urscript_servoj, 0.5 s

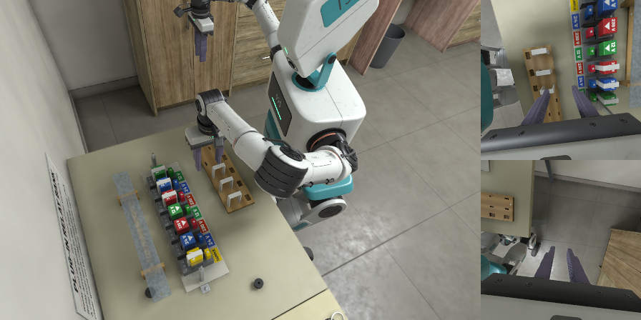R joints 150 79 -123 115 -69 110 22, 334 -390 193, 0 0 -100, 25 -97 0, 31. L joints 128 26 -113 112 -59 75 0, 375 82 127, 1 0 -100, 97 26 1, 58. Torso joints 218. Base. Camera 478 678 952, -20 -57 -80, -97 21 10
servoj([2.6175, 1.3730, -2.1381, 2.0009, -1.1990, 1.9122, 0.3817]) # right
rq_move(194) # right
servoj([2.2390, 0.4456, -1.9694, 1.9499, -1.0381, 1.3086, 0.0024]) # left
rq_move(140) # left
set_torso([0.218])
set_base([0.000, 0.000, 0.0000])

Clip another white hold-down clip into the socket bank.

servoj([2.6183, 1.3734, -2.1375, 2.0011, -1.1985, 1.9130, 0.3820]) # right
servoj([2.2252, 0.3721, -1.9743, 2.0734, -1.0714, 1.1951, 0.1697]) # left
set_base([0.000, 0.000, -0.0001])
